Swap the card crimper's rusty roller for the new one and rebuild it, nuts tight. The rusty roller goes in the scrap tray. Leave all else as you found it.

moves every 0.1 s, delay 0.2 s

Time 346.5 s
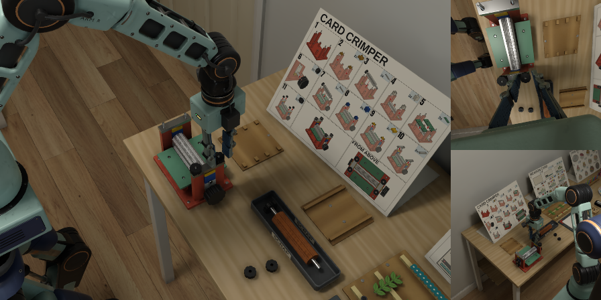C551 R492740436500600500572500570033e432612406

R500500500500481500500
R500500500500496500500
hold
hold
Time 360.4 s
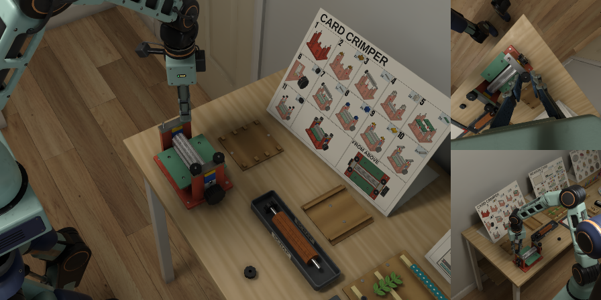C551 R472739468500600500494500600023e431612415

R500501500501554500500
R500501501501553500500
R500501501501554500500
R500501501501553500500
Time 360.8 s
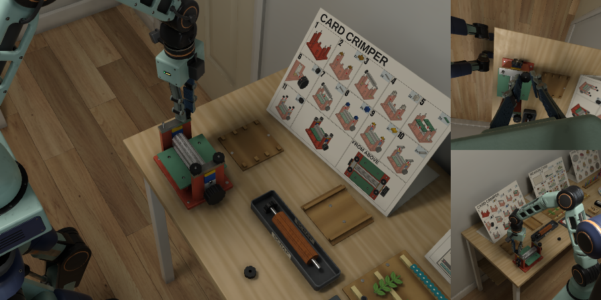C551 R472739468500600500562500578023e427611420

R500501501501553500500
R500501501501554500500
R500501501501553500500
R501501501501554500500
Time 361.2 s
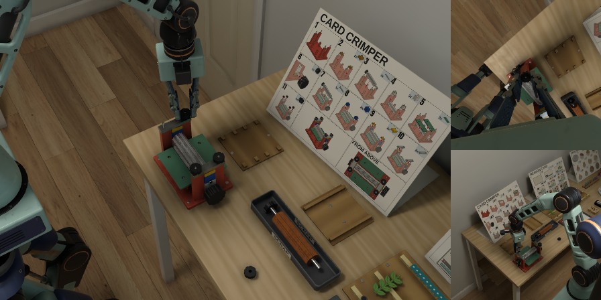C551 R472739468500600500600500507023e423610425

R501501501501554500500
R501501501501553500500
R501501501501554500500
R501501501501554500500
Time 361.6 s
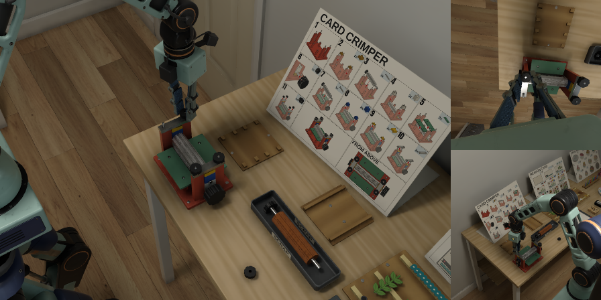C551 R472739468500600499574499432023e420610429

R501501501502553500500
R501501501502554500500
R501501501501553500500
R501501501501554500500
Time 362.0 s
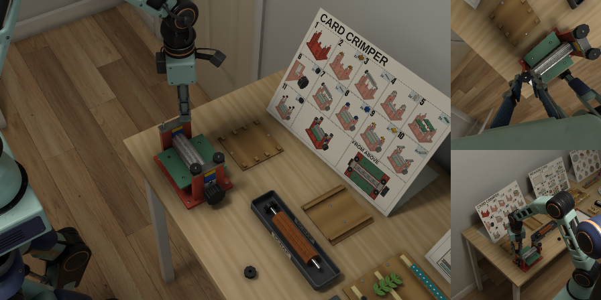C551 R472739468500600499499499400023e417610434

R501501501501554500500
R501501500501553500500
R500501500501553500500
R500501500500553500500
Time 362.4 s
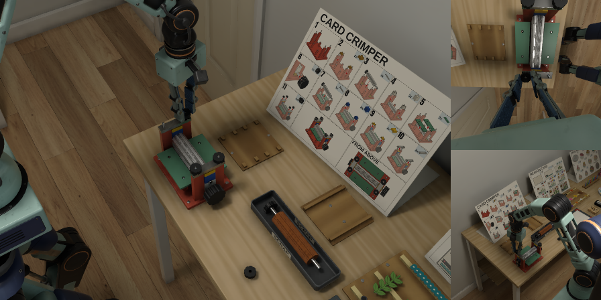C551 R472739468499600499426499433023e414611439

R500501501500551500500
R500501501500531500500
R500501500500510500500
hold
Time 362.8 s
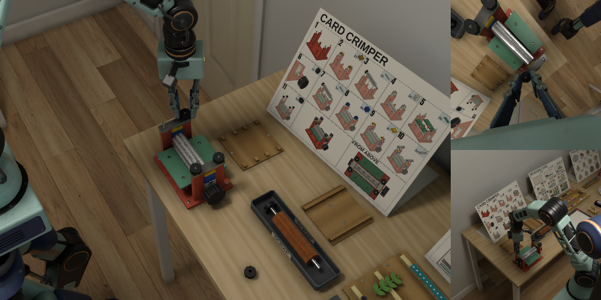C551 R472739468500600500400500506023e410612444

hold
R500501501500500500510
R500501501500500500509
hold
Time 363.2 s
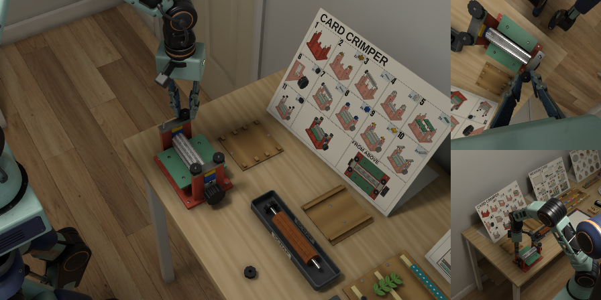C551 R472739468500600500401500515023e410612445

hold
R500500499500486500500
R500500499500463500500
R500500500500447499500
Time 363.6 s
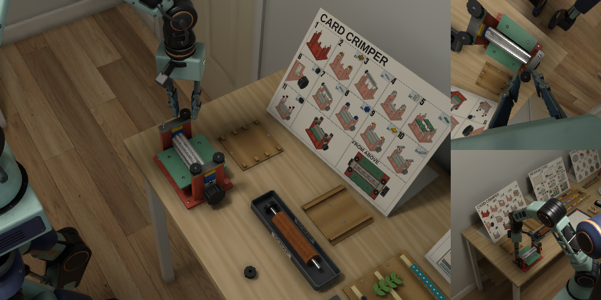C551 R472740468500600500401500512033e410612445

R500499500500441499500
R500499500499441500500
R500500500499441500500
R500500500500442500500
